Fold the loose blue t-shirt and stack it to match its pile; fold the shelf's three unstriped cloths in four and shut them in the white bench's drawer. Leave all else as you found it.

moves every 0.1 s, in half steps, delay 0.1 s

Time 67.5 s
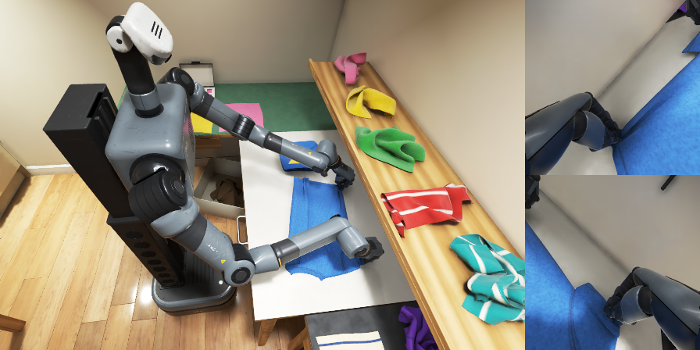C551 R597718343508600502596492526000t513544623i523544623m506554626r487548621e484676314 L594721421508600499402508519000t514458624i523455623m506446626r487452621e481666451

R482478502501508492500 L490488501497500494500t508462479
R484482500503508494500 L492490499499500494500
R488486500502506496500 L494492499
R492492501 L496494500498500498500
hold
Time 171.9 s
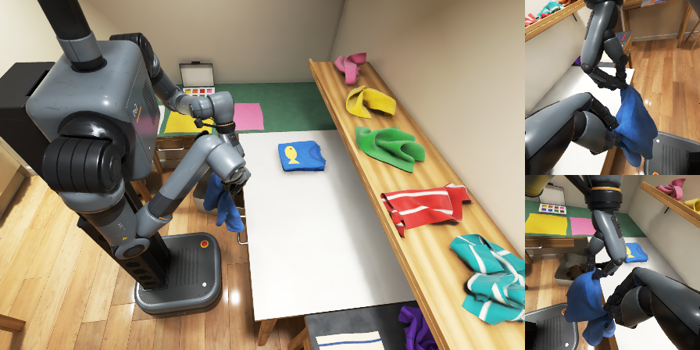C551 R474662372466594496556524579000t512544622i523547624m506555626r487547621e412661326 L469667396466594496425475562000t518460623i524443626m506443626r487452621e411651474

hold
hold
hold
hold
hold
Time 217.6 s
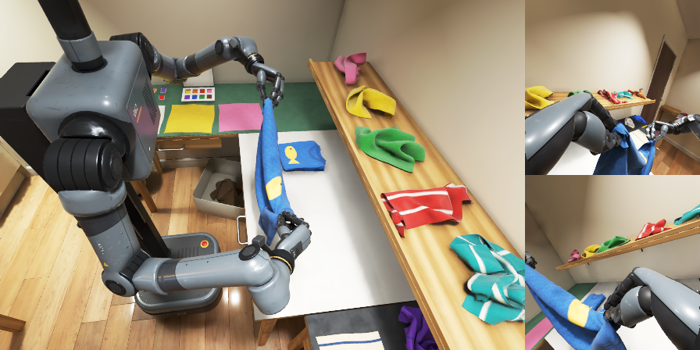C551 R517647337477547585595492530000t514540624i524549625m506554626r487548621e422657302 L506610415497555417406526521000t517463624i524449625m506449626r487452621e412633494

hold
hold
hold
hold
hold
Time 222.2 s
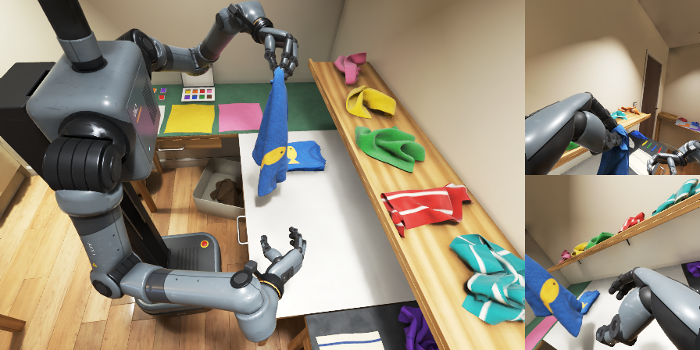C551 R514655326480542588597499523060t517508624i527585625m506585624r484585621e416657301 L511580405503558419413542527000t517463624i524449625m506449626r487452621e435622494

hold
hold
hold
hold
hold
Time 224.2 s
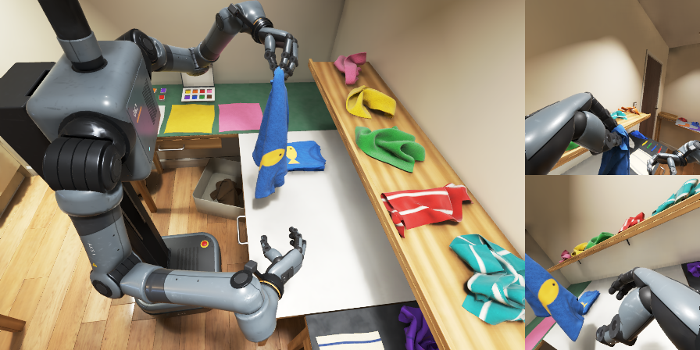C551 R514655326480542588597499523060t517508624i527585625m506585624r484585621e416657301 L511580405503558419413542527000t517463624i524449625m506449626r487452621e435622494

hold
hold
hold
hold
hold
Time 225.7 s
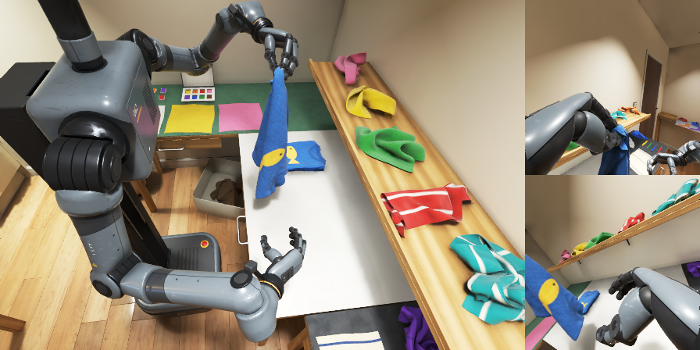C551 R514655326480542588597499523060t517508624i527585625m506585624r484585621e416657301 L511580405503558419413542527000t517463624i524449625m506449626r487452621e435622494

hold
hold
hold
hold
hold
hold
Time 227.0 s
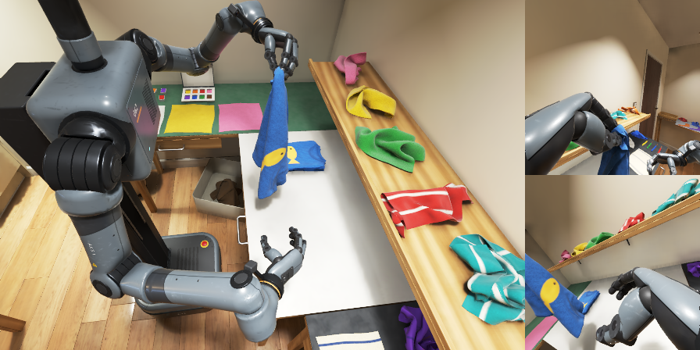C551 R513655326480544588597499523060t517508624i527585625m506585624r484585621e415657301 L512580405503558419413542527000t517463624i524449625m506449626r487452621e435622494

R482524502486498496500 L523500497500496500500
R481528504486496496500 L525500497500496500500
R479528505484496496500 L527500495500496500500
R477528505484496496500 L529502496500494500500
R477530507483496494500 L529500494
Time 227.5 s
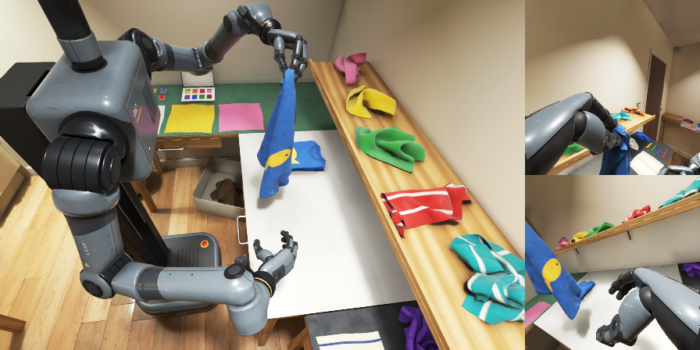C551 R508663327479556580597499526060t517508624i527585625m506585624r484585621e409656301 L519580404506558419412542523000t517463624i524449625m506449626r487452621e440621493

R477530509483496494500 L531502492500496500500
R477530509481496493500 L531500492500494498500
R476532511480494495500 L532500490500494498500
R476530513480494495500e475496509 L530500488500494500500
R478528513479496493500 L530502488500494500500
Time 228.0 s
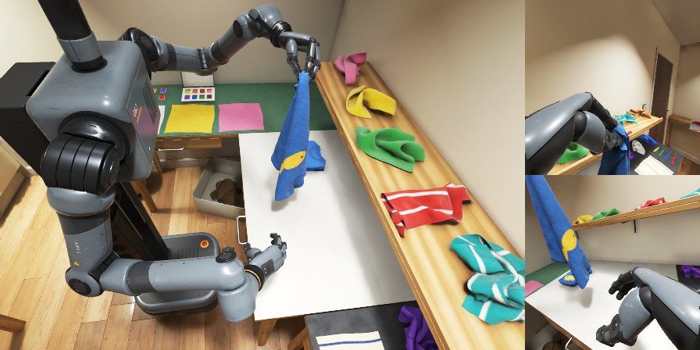C551 R501673329479570568595499530060t517508624i527585625m506585624r484585621e401655302 L528580401510558419411542520000t517463624i524449625m506449626r487452621e445619490

R480526516479496493500 L528502487500494500500
R480526518477494493500 L526502483498494500500
R481522520477494493500 L525500481498492498500
R483520520477494493500 L521500480500492500500
R487516523477494493500 L517500480500494500500
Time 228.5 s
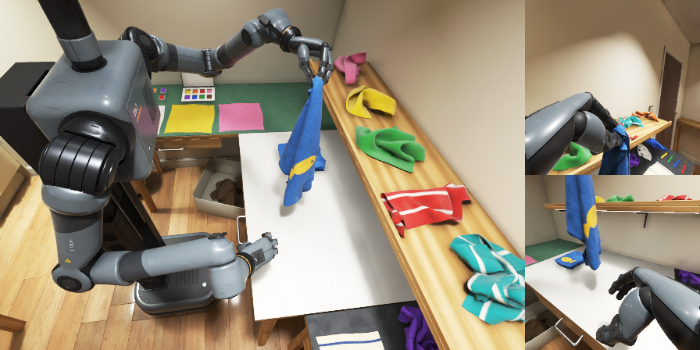C551 R496680334482585550594499535060t517508624i527585625m506585624r484585621e394653303 L535581397515558420410542514000t517463624i524449625m506449626r487452621e451619485

R491512525475494493500 L515502478500494500500
R492508527473494491500 L511500473500492500500
R494506530473492487500 L508500473500490498500
R496504534474492485500 L506502469500488498500
R495502538472492484500 L507500463500488500500
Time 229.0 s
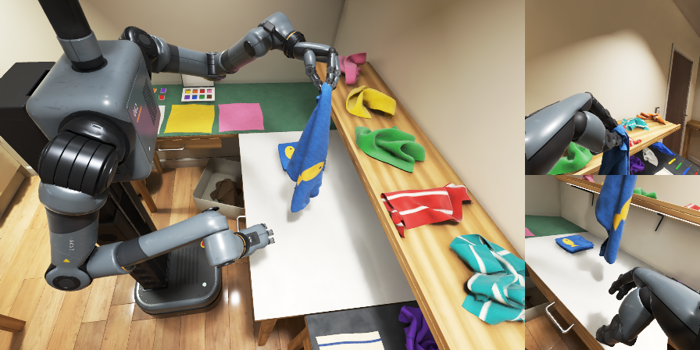C551 R494683341490596526591498542060t517508624i527585625m506585624r484585621e391652304 L539581390521558422410542507000t517463624i524449625m506449626r487452621e455620480

R493502541472490486500 L507500461500490500500
R493504541472490486500 L507502459500490500500
R492504543472492484500 L508502457500488500500
R492504545472492484500e495504522 L508502457498488498500
R492504543472490484500e497506522 L505502458500490498500
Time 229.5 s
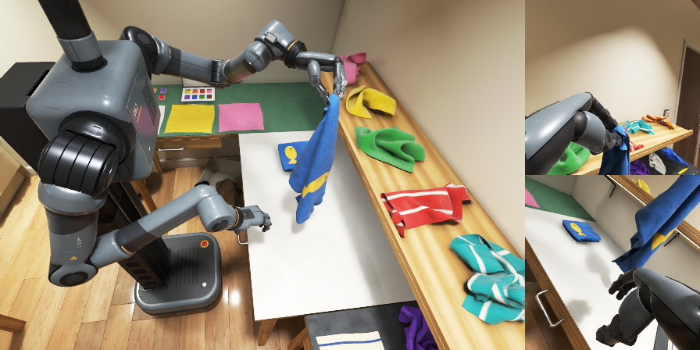C551 R493684351503600499587498550060t517508624i527585625m506585624r484585621e390653307 L541582378529558424409542497000t517463624i524449625m506449626r487452621e461622470

R493502541472490484500e502506516 L505502458500490500500
R493502539474492485500 L505500460500490500500
R495502538474492485500 L505502462500490500500
R496502534474492485500 L503502464500490500500
R496500530476492485500 L502502468500490500500
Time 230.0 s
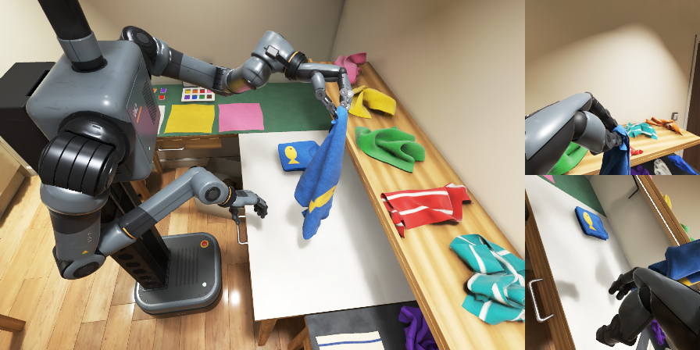C551 R491684361519595474582499557060t517508624i527585625m506585624r484585621e391654311 L543582367536558427410542489000t517463624i524449625m506449626r487452621e466623459

R498496528480494485500 L502500472500492500500
R503492527482496486500 L500500472500492498500
R507490525481496488500 L499502474500492498500
R511488524481494488500 L497502475498494500500
R515484524484494486500 L497502475500494500500
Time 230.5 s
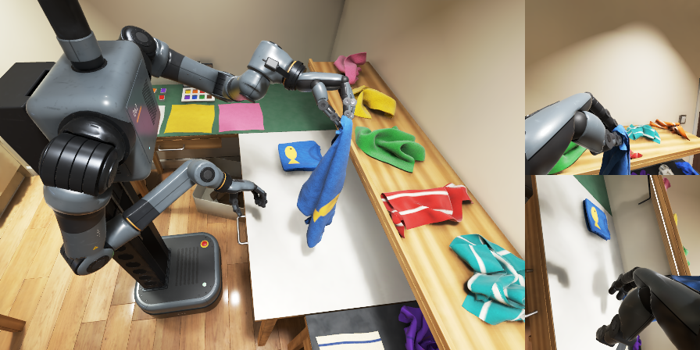C551 R493682368533585458579499561060t517508624i527585625m506585624r484585621e394656315 L543583360541558430411542482000t517463624i524449625m506449626r487452621e468623452

R517480522484496486500e538510499 L497500477500494500500e508492483
R518480520485496488500e554512491 L495500477500494500500
R520480519485496488500e547510498 L495502479500494500500
R520478519485496488500e537508509 L494500481500496500500
R520478519485496490500e533506512 L494500483500496500500
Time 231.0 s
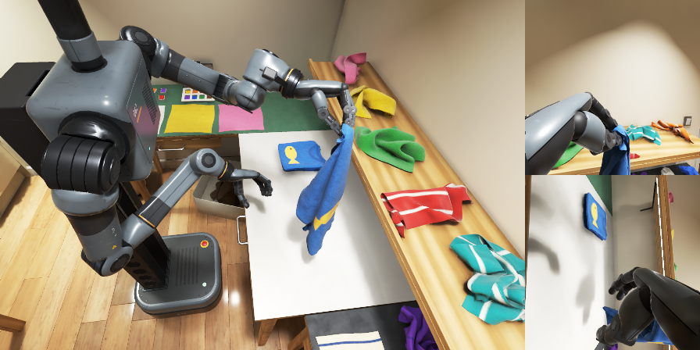C551 R499676373545573448576499565060t517508624i527585625m506585624r484585621e406659315 L543583354545558432412542478000t517463624i524449625m506449626r487452621e470622447

R520478517487496490500e544506504 L494500485500494500500e505494489
R520478515487498490500e553506495 L494500485e507488495
R519480512489498491500e545504498 L494502485500496500500e508486501
R519482510489496491500 L496502487500496500500e508486501
R517482510491496493500 L495500489500496500500e504492497
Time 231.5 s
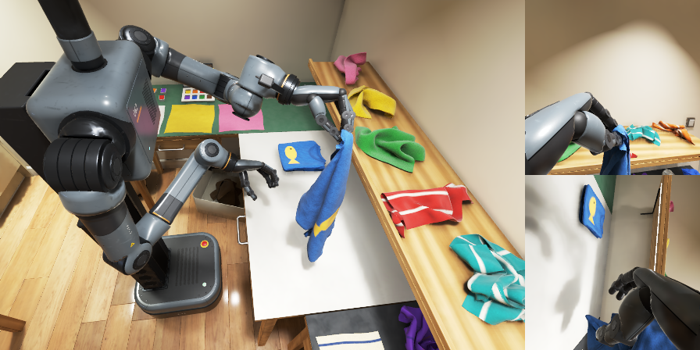C551 R504670377553561442574499567060t517508624i527585625m506585624r484585621e417660316 L541583350548558434413542474000t517463624i524449625m506449626r487452621e472619445

R513482510493498493500 L493498493e503496492
R507490505495500495500 L495498495500498500500e501498496
L498500498
hold
hold
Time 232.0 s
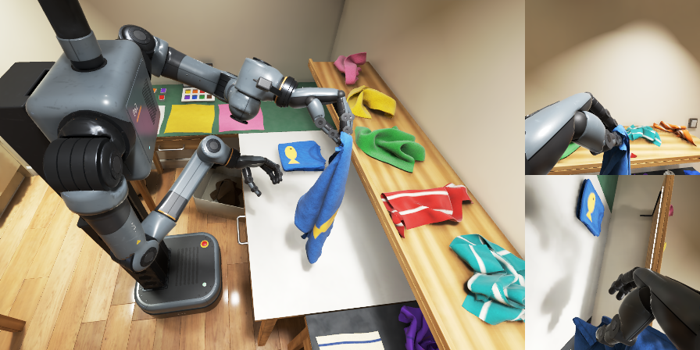C551 R506667378556557440574499567060t517508624i527585625m506585624r484585621e420660317 L541583349549558435414542472000t517463624i524449625m506449626r487452621e472618444

hold
hold
hold
L498498502
hold
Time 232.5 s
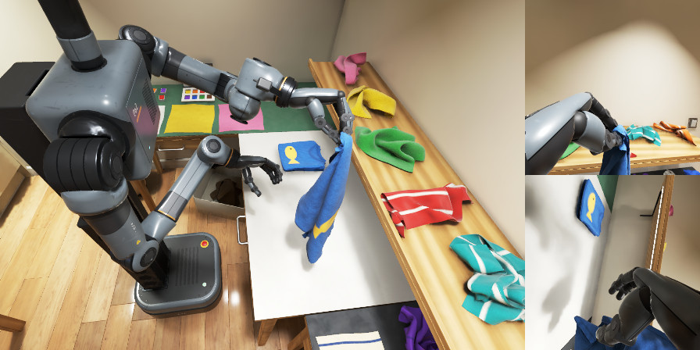C551 R506667378556557440574499567060t517508624i527585625m506585624r484585621e419660317 L540583349549558435414542472000t517463624i524449625m506449626r487452621e472618444

hold
L500500500
hold
hold
hold
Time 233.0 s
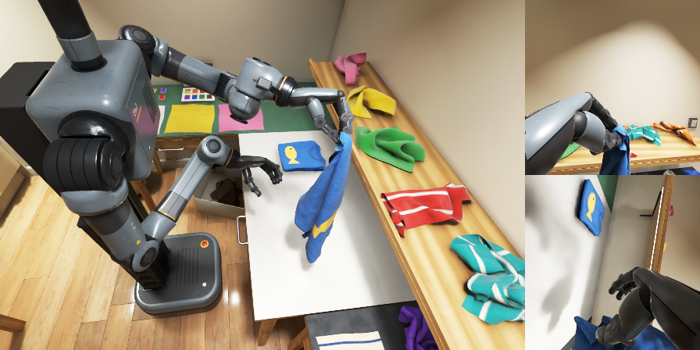C551 R506667378556557440574499567060t517508624i527585625m506585624r484585621e419660317 L540583349549558435414542472000t517463624i524449625m506449626r487452621e472618444

hold
hold
hold
hold
hold
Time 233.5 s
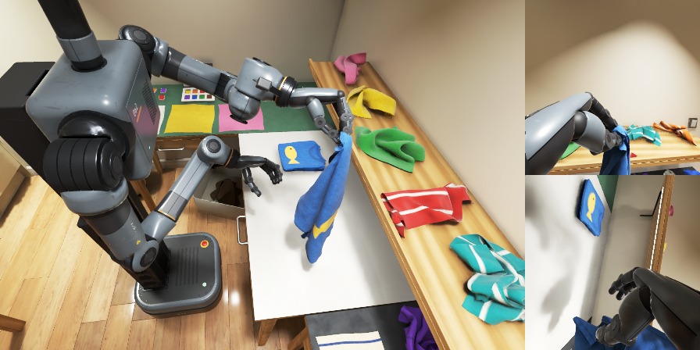C551 R506667378556557440574499567060t517508624i527585625m506585624r484585621e419660317 L540583349549558435414542472000t517463624i524449625m506449626r487452621e472618444

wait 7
R492506497504500502500 L501498506500504500500
R485514494509502507500 L505498511500508500500
R481518493511502509500 L506500515502512500500
R481518493511502509500 L508500517502512500500
R479520489511504509500 L508500519502512502500
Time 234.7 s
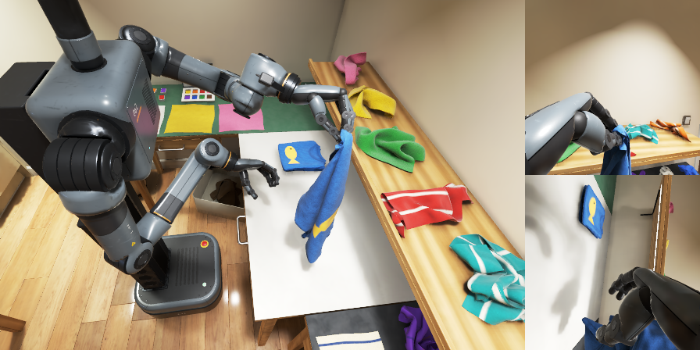C551 R502671377551565444575499566060t517508624i527585625m506585624r484585621e415660315 L542583352544559432412542480000t517463624i524449625m506449626r487452621e471618448

R479520487513504510500 L508500519502514502500
R478522485515504510500 L506498519502514502500
R478524485515504512500 L505498521504514502500
R478522485515504512500 L505498525504516501500
R478520483517504512500 L505500525502518500500
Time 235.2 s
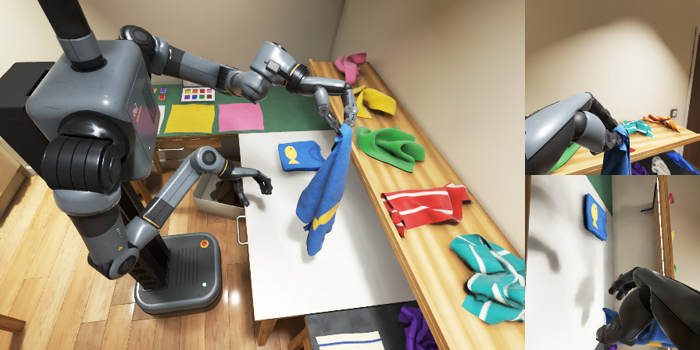C551 R496678373541577451577499563060t517508624i527585625m506585624r484585621e407659312 L543583357533562428409541493000t517463624i524449625m506449626r487452621e470617456

R480522481518504514500 L505498527502518502500
R482520480518504514500 L504498529504518502500
R485516478518504514500 L504498531504518502500
R489514476518504514500 L502500531502520502500
R493510475518504514500 L500498530502520502500
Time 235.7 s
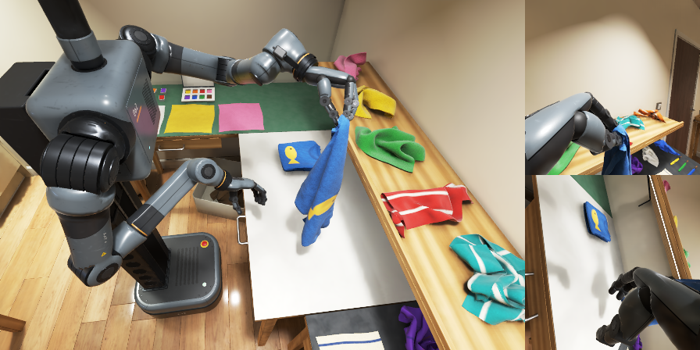C551 R491683368528589465580499560060t517508624i527585625m506585624r484585621e399656307 L544583365519564425409539511000t517463624i524449625m506450626r487452621e468613466

R497506473518504516500 L500500532504520502500
R502502470522506517500 L499498536506524501500
R504500466526508515500 L499498538506528501500
R507498459528510514500 L497500542506528501500
R508498453528510516500 L494500544506530501500
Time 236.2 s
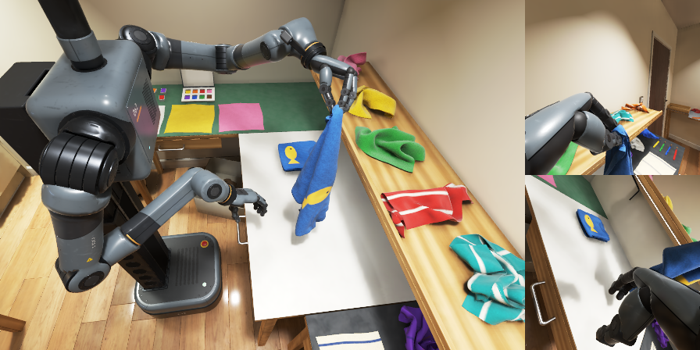C551 R491684359512598485584498555060t517508624i527585625m506585624r484585621e395653302 L542584375500568426414537534000t517463624i524449625m506450626r487452621e466607475

R509498447528508516500 L492500545506530501500e495478520
R509500443528508514500 L492500545506532501500
R507500442528510516500 L490500547506532501500
R507500444528510516500 L488500547506532501500
R509500449528508516500 L488502543506532501500
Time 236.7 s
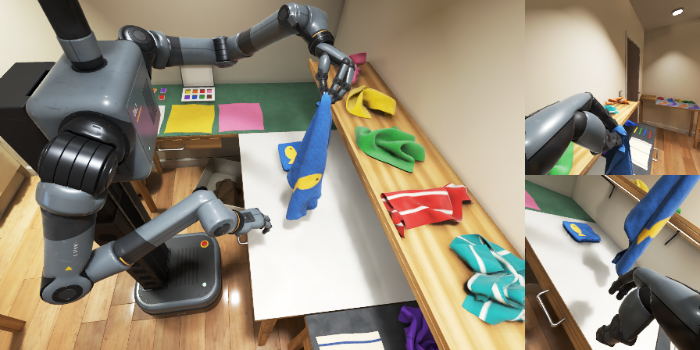C551 R494684345496599512588498547060t517508624i527585625m506585624r484585621e392649295 L539584388480571433427535559000t517463624i524449625m506450626r487452621e466603477

R506502454528508516500 L487502541506532501500
R505502462528510516500 L487500537506532501500
R504502472528510516500 L488500533506532499500
R504500482527510511500 L486500528506530499500
R505498493525510509500 L487500525504526499500
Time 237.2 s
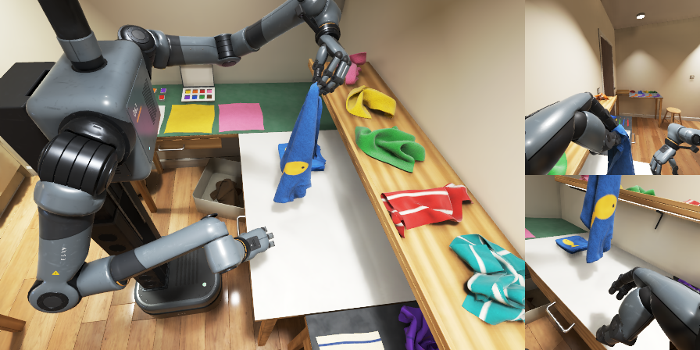C551 R495684337485591539592499538060t517508624i527585625m506585624r484585621e392647292 L535584398462575445448532579000t516462624i524449625m506450626r487452621e469599473

R506496497523508507500 L485500522504524497500
R510494499519508507500 L481502520504524497500
R514492500519508507500 L480500518502522496500
R518488500520508505500 L480500518502522496500
R522486503518508504500 L478500517504522497500
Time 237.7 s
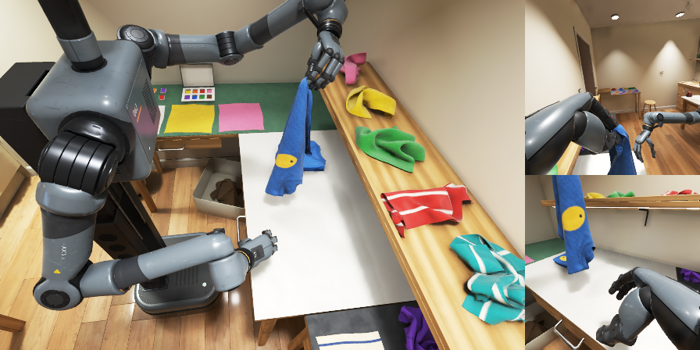C551 R498682337483580557595498531060t517508624i527585625m506585624r484585621e394649294 L529585404454578457468531590000t516461624i524449625m506450626r487452621e471597471

R524484503518508504500 L476500515504520497500
R526482505518508504500 L474500513502520498500
R528482506518508504500 L474500511502520498500
R527482508518508504500 L475500509502518496500
R527480508516508504500 L475500509502518496500
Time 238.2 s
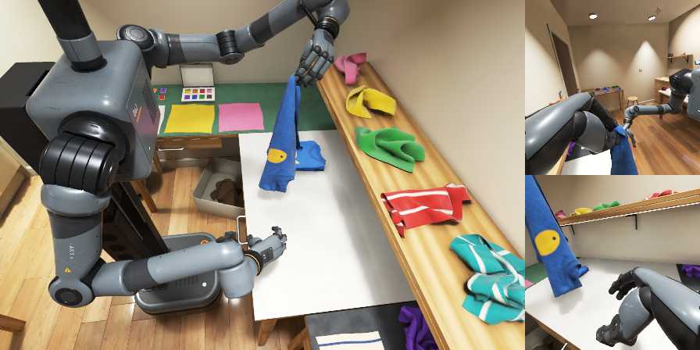C551 R506677339484568571597498523060t517508624i527585625m506585624r484585621e400652296 L522585408450580468487530595000t516461624i524449625m506450626r487452621e471596470

R527480508516506504500 L475500507502518498500
R527482508516506504500 L475500505502518498500e498496502
R529480508514506502500 L475500505502516496500e497492508
R527482509512506502500 L475500503502514498500e497490510
R525482511512506504500 L478500501502514498500m500514492e495490509
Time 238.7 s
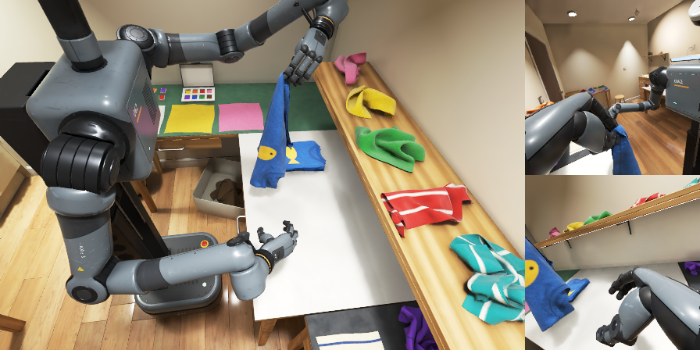C551 R513671342487558581598499517060t517508624i527585625m506585624r484585621e407654298 L515585409448582478502528596000t516461624i524449625m506450626r487452621e471595472

R523484511512506504500 L480500501502514498500e497490506
R521484509512506504500 L480500501502512498500
R519486508510504501500 L482500500500510498500
R511492505 L490500499500506500500
hold
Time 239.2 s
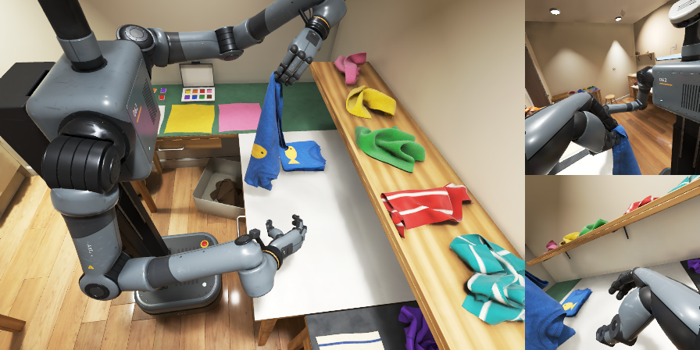C551 R519667345488550586599499514060t517508624i527585625m506585624r484585621e411656300 L511586410447583484512526596000t516461624i524449625m506450626r487452621e470594473

hold
hold
hold
hold
hold
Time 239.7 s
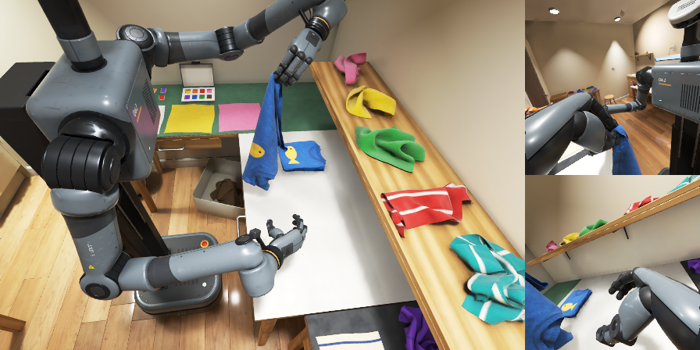C551 R519667345489550586599499514060t517508624i527585625m506585624r484585621e411656300 L511586410447583484512526596000t516461624i524449625m506450626r487452621e471594472

hold
hold
hold
hold
hold
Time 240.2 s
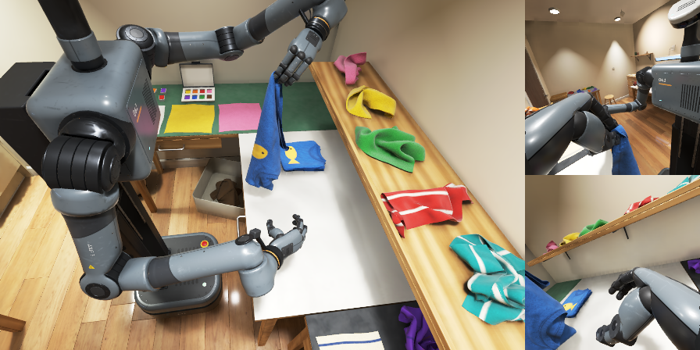C551 R519667345489550586599499514060t517508624i527585625m506585624r484585621e411656300 L511586410447583484512526596000t516461624i524449625m506450626r487452621e471594472

hold
hold
hold
hold
hold
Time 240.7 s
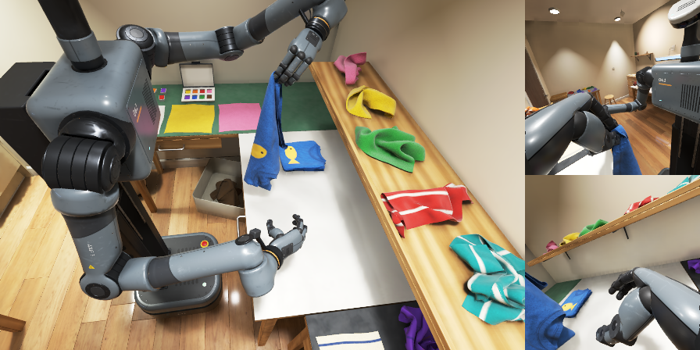C551 R519667345489550586599499514060t517508624i527585625m506585624r484585621e411656300 L511586410447583484512526596000t516461624i524449625m506450626r487452621e471594472

hold
hold
hold
hold
hold
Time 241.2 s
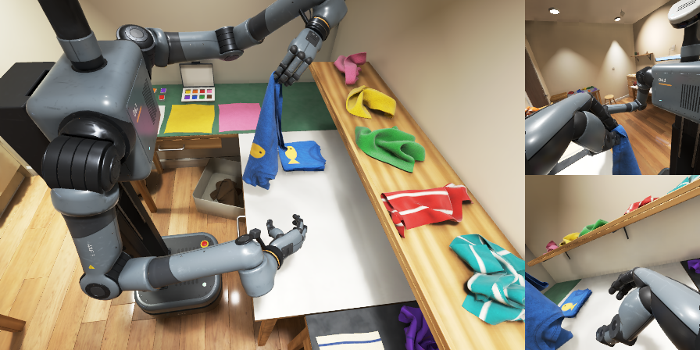C551 R519667345489550586599499514060t517508624i527585625m506585624r484585621e411656300 L511586410447583484512526596000t516461624i524449625m506450626r487452621e471594472

hold
hold
hold
hold
hold
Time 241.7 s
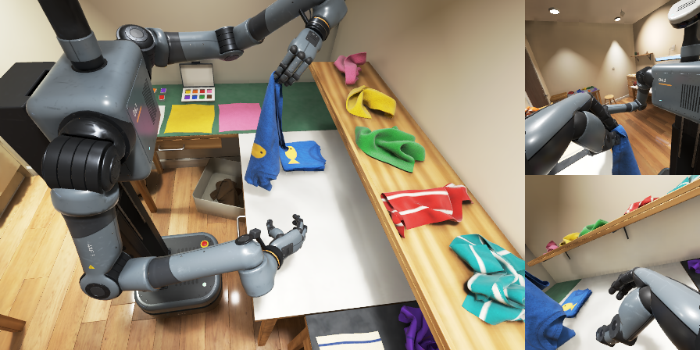C551 R519667345489550586599499514060t517508624i527585625m506585624r484585621e411656300 L511586410447583484512526596000t516461624i524449625m506450626r487452621e471594472

hold
hold
hold
hold
hold
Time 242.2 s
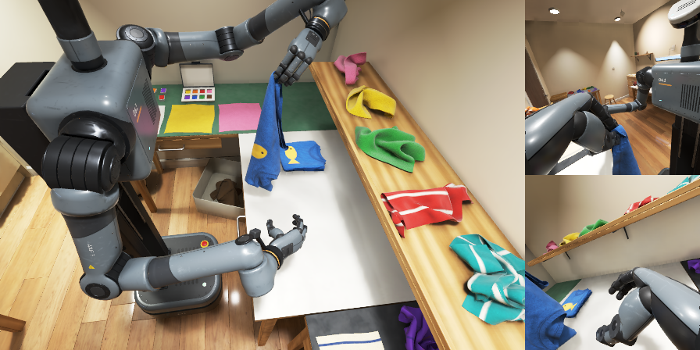C551 R519667345489550586599499514060t517508624i527585625m506585624r484585621e411656300 L511586410447583484512526596000t516461624i524449625m506450626r487452621e471594472

hold
hold
hold
hold
hold
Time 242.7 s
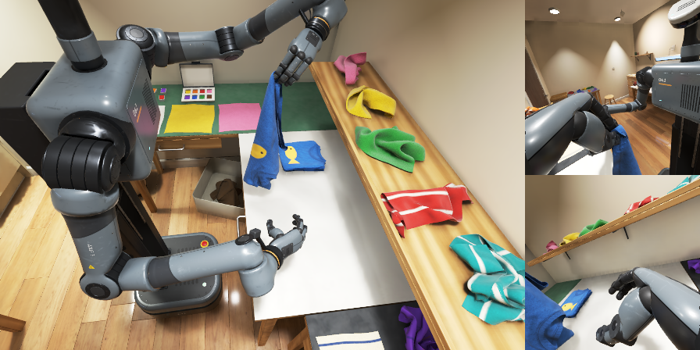C551 R519667345489550586599499514060t517508624i527585625m506585624r484585621e411656300 L511586410447583484512526596000t516461624i524449625m506450626r487452621e471594472

hold
hold
hold
hold
hold
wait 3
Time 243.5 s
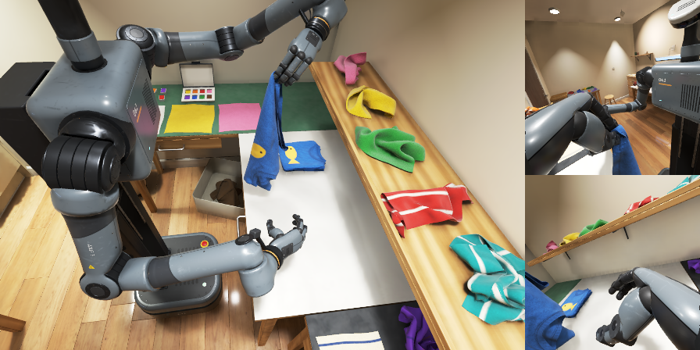C551 R519667345489550586599499514060t517508624i527585625m506585624r484585621e411656300 L511586410447583484512526596000t516461624i524449625m506450626r487452621e471594472

hold
hold
hold
hold
hold
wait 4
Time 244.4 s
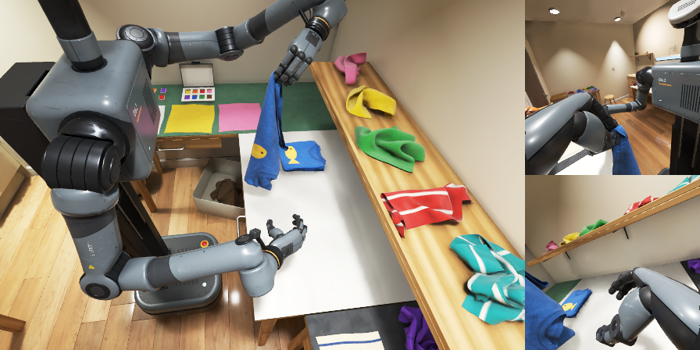C551 R519667345489550586599499514060t517508624i527585625m506585624r484585621e411656300 L511586410447583484512526596000t516461624i524449625m506450626r487452621e471594472

hold
hold
R511492511502498502500t500503500i500498500m500497501r500498500
R523486525504494502500t500504500i500496500r500496500
R530482534504492501500m500497500
R531480538504492501500t500505500i500498500
